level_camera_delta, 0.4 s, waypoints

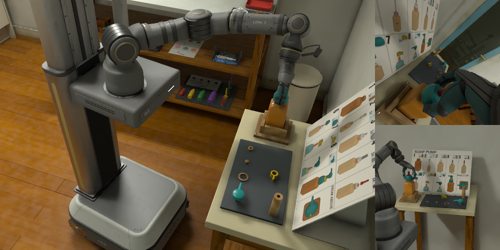R 312 665 864, -1 100 3, -39 2 -92, 42, tips 14 10 104, 21 64 105, 6 64 106. Base. Camera 812, 2 68 74, 100 -3 0

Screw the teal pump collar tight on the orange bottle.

R500501500500490500507t500497500i500503500m500503500 B500500500
